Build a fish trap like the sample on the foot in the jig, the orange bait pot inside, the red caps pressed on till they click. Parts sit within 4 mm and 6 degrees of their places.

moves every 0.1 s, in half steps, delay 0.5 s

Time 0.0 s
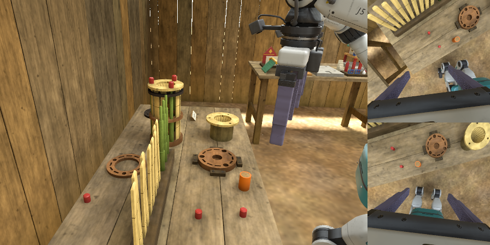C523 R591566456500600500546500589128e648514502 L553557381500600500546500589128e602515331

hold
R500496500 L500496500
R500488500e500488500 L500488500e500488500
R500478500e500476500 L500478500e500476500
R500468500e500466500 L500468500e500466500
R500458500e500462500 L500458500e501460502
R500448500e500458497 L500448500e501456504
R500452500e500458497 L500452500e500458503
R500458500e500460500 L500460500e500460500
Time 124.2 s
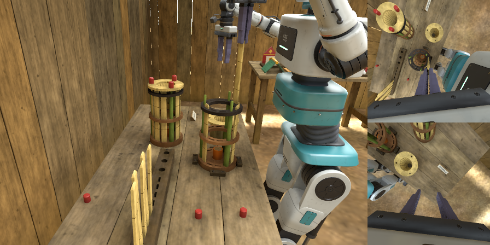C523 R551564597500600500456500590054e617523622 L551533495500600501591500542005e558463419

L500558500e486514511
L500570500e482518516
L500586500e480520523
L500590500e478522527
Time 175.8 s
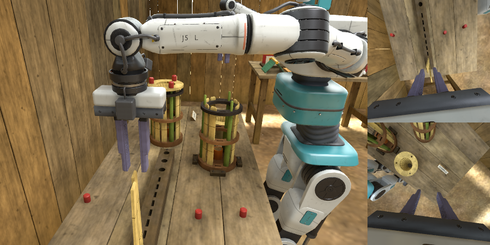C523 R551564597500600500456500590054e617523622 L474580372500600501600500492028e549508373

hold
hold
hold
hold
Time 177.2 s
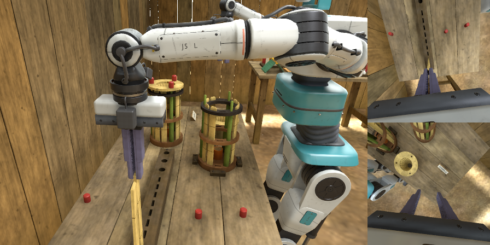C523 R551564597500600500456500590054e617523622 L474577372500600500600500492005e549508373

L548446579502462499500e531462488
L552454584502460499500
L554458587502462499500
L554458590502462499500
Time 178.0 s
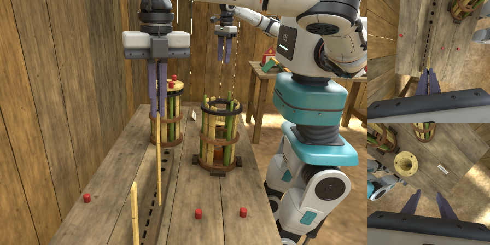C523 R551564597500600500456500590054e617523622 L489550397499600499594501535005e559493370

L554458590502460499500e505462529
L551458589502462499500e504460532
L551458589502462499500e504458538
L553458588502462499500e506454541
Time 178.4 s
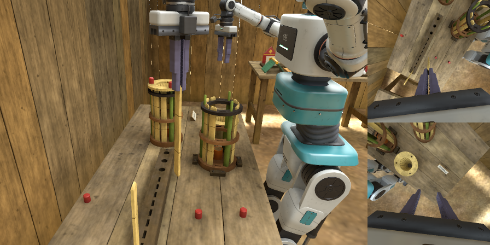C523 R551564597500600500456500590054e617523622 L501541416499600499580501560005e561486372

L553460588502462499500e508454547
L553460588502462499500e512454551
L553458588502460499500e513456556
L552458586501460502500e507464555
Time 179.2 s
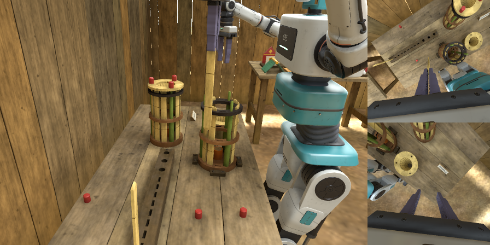C523 R551564597500600500456500590054e617523622 L524523455500600499533501594005e565467391

L514510525
L505512509
L501506502
hold
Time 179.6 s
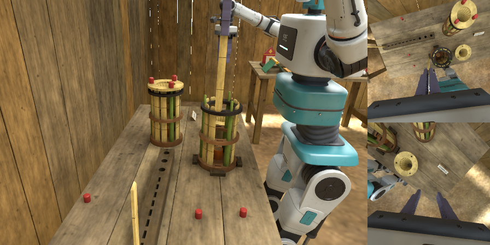C523 R551564597500600500456500590054e617523622 L534516472499600499509501600005e565461403

hold
hold
hold
hold
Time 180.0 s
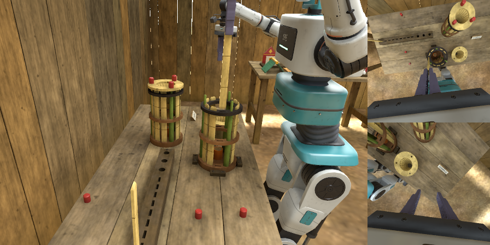C523 R551564597500600500456500590054e617523622 L535518473500600500507500600005e564461405

L500510500
L500520500
L500526500
L500530500
L500548500
L500568500e489510493
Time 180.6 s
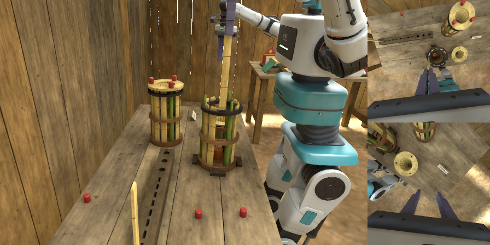C523 R551564597500600500456500590054e617523622 L535519473500600500508500600005e564462405

L500584500e486512495
L500592500e480518497
L500586500e479518499
L500572500
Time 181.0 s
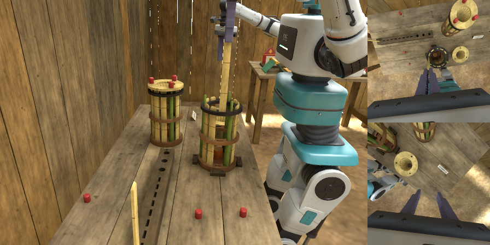C523 R551564597500600500456500590054e617523622 L535526473500600500507500600005e562463403

L500560500
L500556500
L500570500
L500586500e475516517
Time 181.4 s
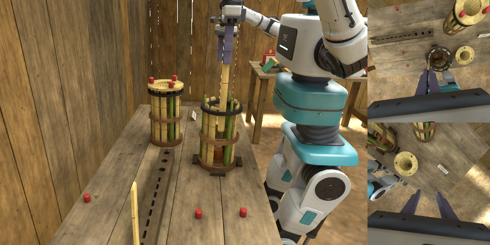C523 R551564597500600500456500590054e617523622 L535545473500600500507500600005e558467403

L500592500e474518522
L501586502e474520522
L503566500
L502546499
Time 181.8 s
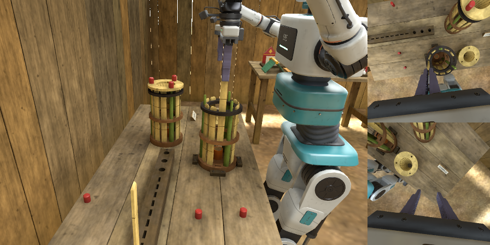C523 R551564597500600500456500590054e617523622 L535562473500600500507500600005e553470404

L500534500
L500526500
L500514500
hold
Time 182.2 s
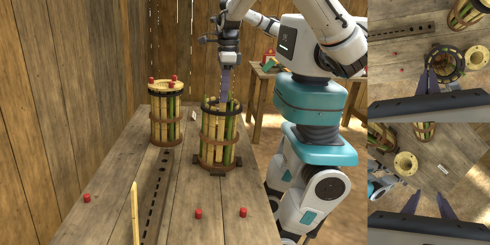C523 R551564597500600500456500590054e617523622 L535577474500600500508500600005e548474409

hold
hold
L500500500500500500511
hold
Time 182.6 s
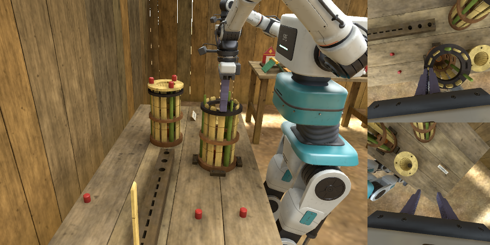C523 R551564597500600500456500590054e617523622 L535583474500600500508500600005e545477410

hold
hold
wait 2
L497492500
L497478500
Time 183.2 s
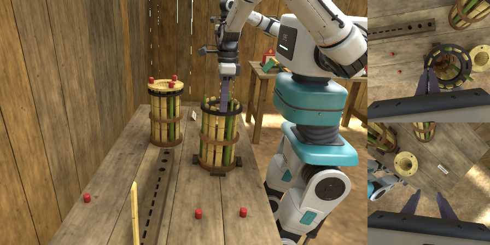C523 R551564597500600500456500590054e617523622 L536583473500600500508500600016e545477410

L498464497500502500500
L496452488500508500500
L482456466500516500512e520494454
L464470437500526500500e519510433
L452486415500534500500e516526419
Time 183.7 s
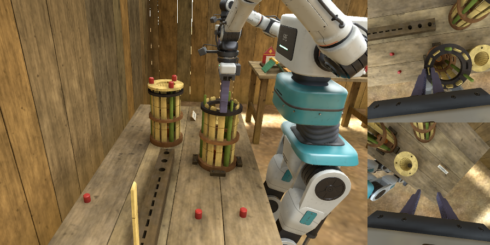C523 R551564597500600500456500590054e617523622 L535582473500600500508500600016e546476409

L449496408500538500500e516534419
L448500406498538501500e517540424
L449500408498538501500e514556423
L448500406497538500500e515556431
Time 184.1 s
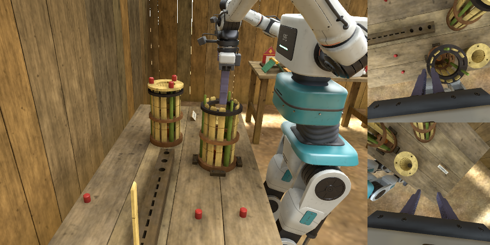C523 R551564597500600500456500590054e617523622 L531572466500600500519500598016e550476399

L447500405497538500500e520544444
L446500408498538501500e523534454
L447502409498538501500e521540458
L446502408498538501500e515544463
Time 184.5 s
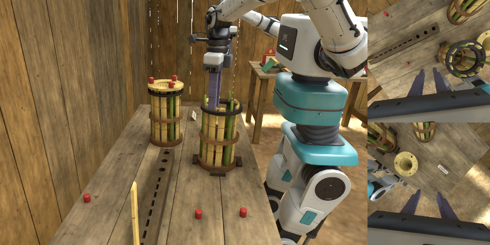C523 R551564597500600500456500590054e617523622 L521572448500600501543500590028e554486381

L448500406498538501500e514536472
L448500406498538501500e511522481
L447500409498538501500e506518488
L447500409498538501500e501514494
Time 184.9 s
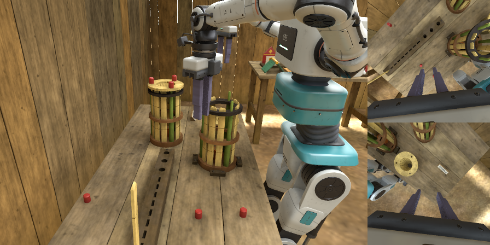C523 R551564597500600500456500590054e617523622 L509572425500600500569500572028e558495370

L446500408498538501500e494514499
L448500406498540501500e490512503
L446500408498540501500e485508509
L447500409498538501500e475508517
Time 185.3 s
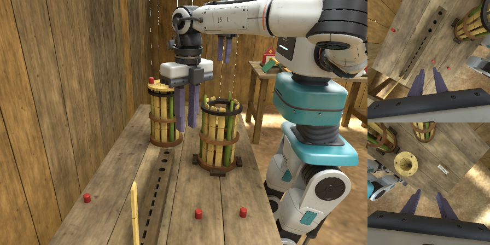C523 R551564597500600500456500590054e617523622 L497572405500600501587499550028e561501365

L447500409498538501500e468508524
L448502414498536501500
L452508421498532501500
L464522444497524502500
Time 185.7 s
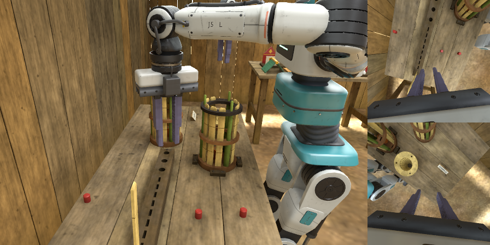C523 R551564597500600500456500590054e617523622 L486572385500600501597499523028e558504365

L482536473497512502500
L492542493
L496538498
L497526500
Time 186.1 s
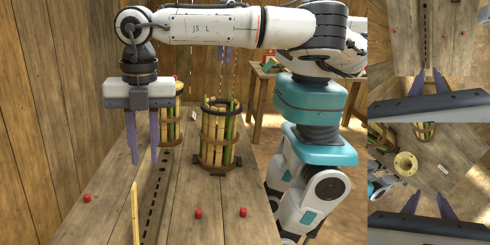C523 R551564597500600500456500590054e617523622 L476573366501600501600499497028e550507372

hold
hold
hold
L500500503500500500472
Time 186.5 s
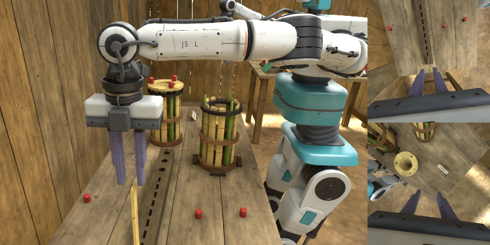C523 R551564597500600500456500590054e617523622 L474580362500600500600500492028e547512374

hold
L500500500
hold
hold
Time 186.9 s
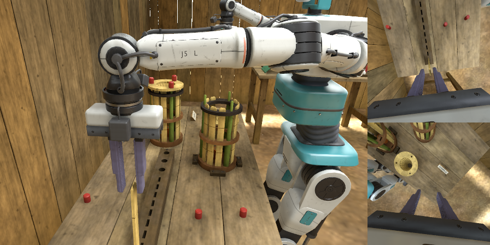C523 R551564597500600500456500590054e617523622 L473582362500600500600500492028e548512373

hold
hold
hold
R497510492 L500486500
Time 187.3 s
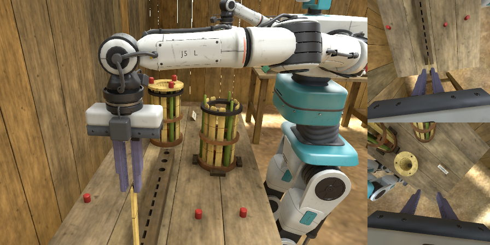C523 R551564597500600500456500590054e617523622 L473582362500600500600500492005e548512373

R495524481 L500468500
R492546466 L498442501
R487564454 L501422504500498500500e500464513
R486574445 L512416519500490500500e513456500
R486580440 L525422539500480500500e527456486
R484582437 L538434556500474500500
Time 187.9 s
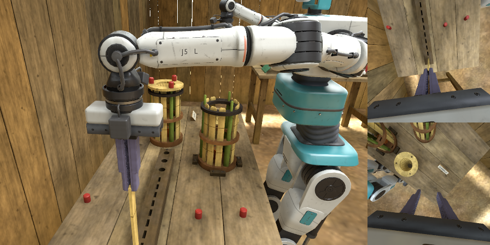C523 R551567594500600500456500590054e617523622 L473578362500600500600500492005e548511374

R482580438498502501500 L548444572502472499500
R484580439 L550450580502472499500
R484580439 L552456584502472499500
R486578443 L553458585502472499500e525474490
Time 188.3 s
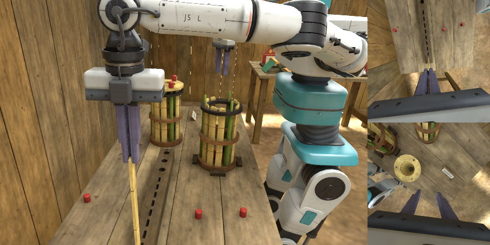C523 R547584582500600501456499590054e612522622 L477560368499600499600501502005e550503373

R488572451 L552458584503472498500e520474497
R491556469 L553458585503472498500e515474503
R495536486e479502493 L553458585502472499500e511474507
R498516497 L553458585502472499500e507470512
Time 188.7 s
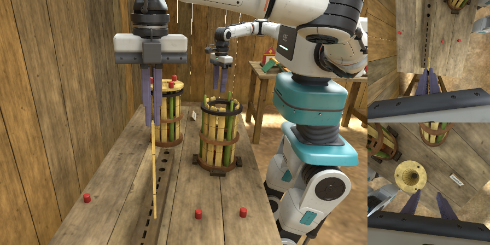C523 R544602569500600501457500590054e599522620 L488550385499600499597501523005e559497368

R500504500 L553458585502472499500
L553458585502472499500
L552456586502472499500
L550458585502472499500e502458532
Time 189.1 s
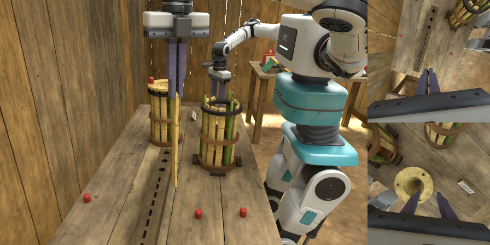C523 R542612563500600500457500590054e589524618 L498542401499600499591501541005e563491368

L552458584500472497500e503454536
L552458584502472499500e502456539
L550458585502472499500e505456542
L550458585502472499500e505456546
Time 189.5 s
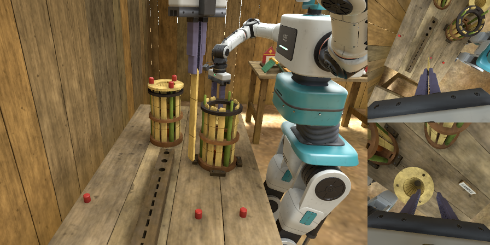C523 R542613563500600500457500590054e589524618 L509532419499600499581501559005e564485372

L549460586502472499500e508454552
L545466591502472499500e505456559
L541472595502472499500e504458568
L531480600502472499500e502462574
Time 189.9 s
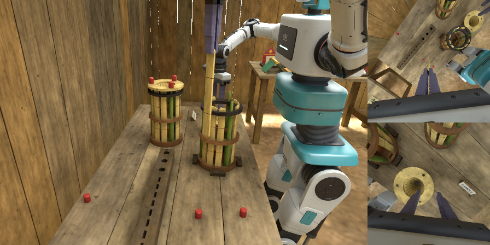C523 R542613563500600500457500590054e589524618 L520523437500600499566501575005e565474380

L525486602500472500500e489476577
L518492605501472502500e478486580
L514498606503472500500
L511500605502472499500e479498587
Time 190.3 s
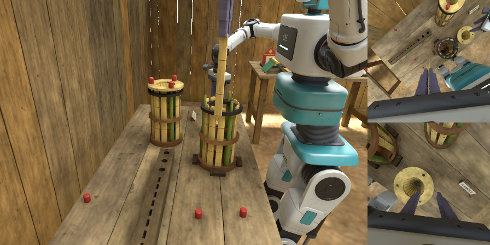C523 R542613563500600500457500590054e589524618 L531515460500600499547500588005e566464394

L512502604500472500500e484502591
L511506600501474502500e493504589
L511510590503476500500e489514577
L506516561503484500500e487516548
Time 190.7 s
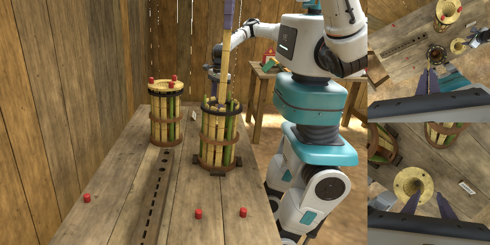C523 R542613563500600500457500590054e589524618 L535514483500600500527500596005e563460412

L502522529
L501514507
L500504500
hold
